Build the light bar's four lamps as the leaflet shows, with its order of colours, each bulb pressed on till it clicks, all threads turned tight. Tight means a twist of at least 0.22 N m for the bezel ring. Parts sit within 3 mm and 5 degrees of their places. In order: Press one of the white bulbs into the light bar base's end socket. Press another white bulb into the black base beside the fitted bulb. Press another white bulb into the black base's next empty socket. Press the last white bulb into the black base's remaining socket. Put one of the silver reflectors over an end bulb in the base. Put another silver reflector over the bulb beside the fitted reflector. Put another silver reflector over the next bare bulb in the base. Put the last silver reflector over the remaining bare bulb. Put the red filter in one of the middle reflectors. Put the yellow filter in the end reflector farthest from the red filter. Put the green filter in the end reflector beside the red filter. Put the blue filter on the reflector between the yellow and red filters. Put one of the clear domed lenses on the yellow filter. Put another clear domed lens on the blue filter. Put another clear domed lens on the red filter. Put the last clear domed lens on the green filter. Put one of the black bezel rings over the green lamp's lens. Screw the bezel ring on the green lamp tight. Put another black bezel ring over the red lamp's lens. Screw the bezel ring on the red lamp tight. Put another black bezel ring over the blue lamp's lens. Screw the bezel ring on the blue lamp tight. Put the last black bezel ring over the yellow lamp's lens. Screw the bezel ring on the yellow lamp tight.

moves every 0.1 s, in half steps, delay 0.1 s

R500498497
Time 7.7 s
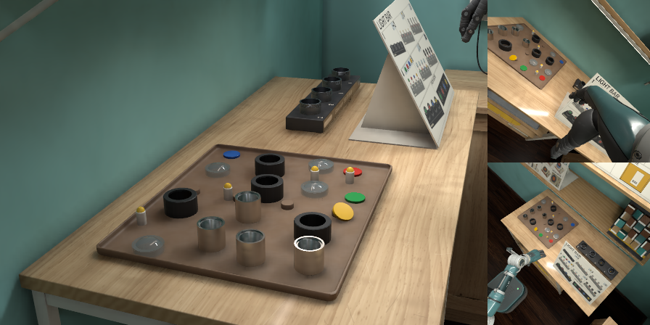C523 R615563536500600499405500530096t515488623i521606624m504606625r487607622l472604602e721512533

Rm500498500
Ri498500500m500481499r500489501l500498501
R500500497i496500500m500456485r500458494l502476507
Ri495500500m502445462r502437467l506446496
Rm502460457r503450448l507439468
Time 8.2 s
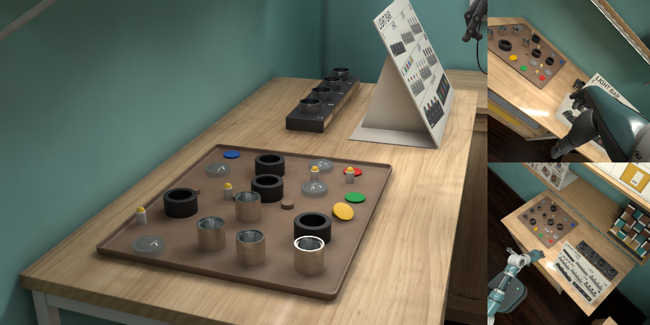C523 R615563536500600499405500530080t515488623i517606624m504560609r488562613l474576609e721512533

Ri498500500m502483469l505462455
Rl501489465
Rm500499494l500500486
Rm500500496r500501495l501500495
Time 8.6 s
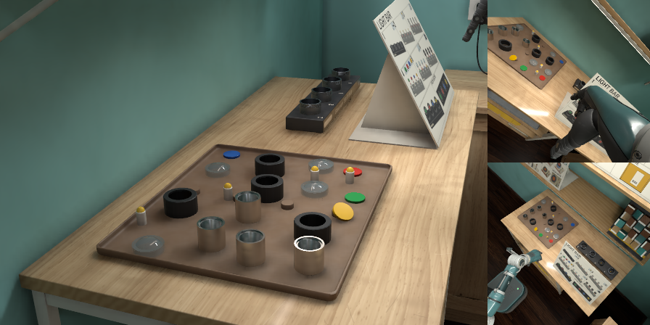C523 R615563536500600499405500530072t515488623i515605624m506544577r490539571l478538563e721512533

R500494497l501501497
R500482497r500500498l501500498e501486502
R500466497r500500499l500501499e501466502
R499452496e500454500
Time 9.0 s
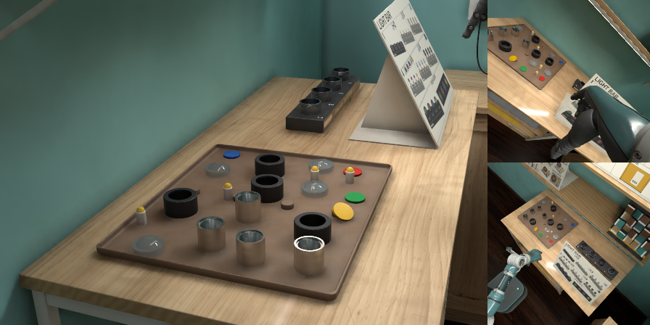C523 R615559536500600499405500530072t515488623i515605624m506544575r490540567l479538560e721508533

R499444496e502456499
R500448497e502460499
R500454497e503462500
R500458497e503462500
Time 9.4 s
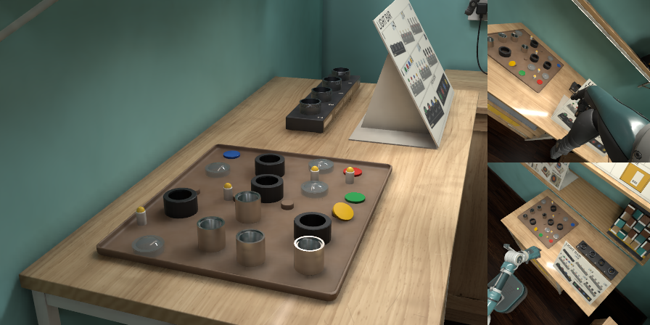C523 R615549536500600499405500530072t515488623i515606624m506544575r490540566l479539560e721499532

R500458497e501462502
R500460497e501460502
R500466497e501460502
R500478497e501472502
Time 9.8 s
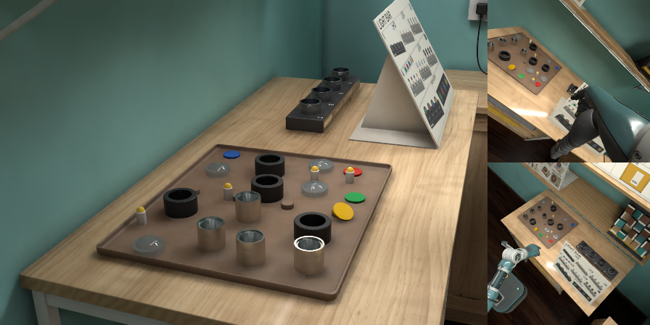C523 R615541536500600499405500530072t515488623i515606624m506544575r490540566l479539560e721490533

hold
R500500497
hold
hold
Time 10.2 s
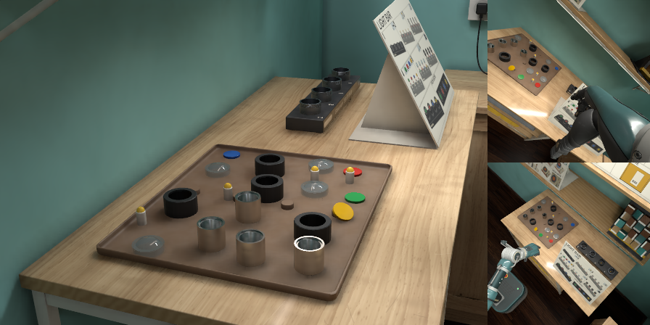C523 R615540536500600499405500530072t515488623i515606624m506544575r490540566l479539560e721489533

R499498496
R498506497500502500500
R496518498
R496532498500504500500
R494540499503508500500
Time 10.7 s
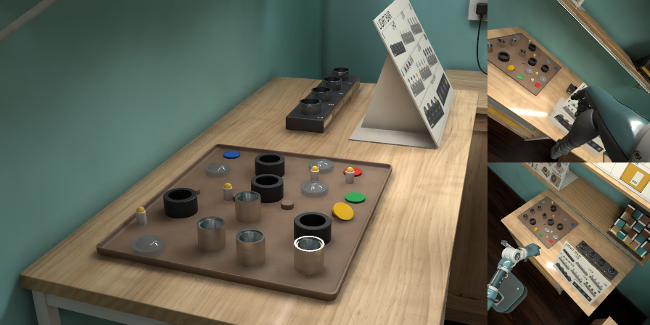C523 R614543536500600499405500531072t515488623i515606624m506544575r490540566l479539560e720489533

R493552500503510500500
R490560500500510500500
R490558500500508500500
R491548502500508500500
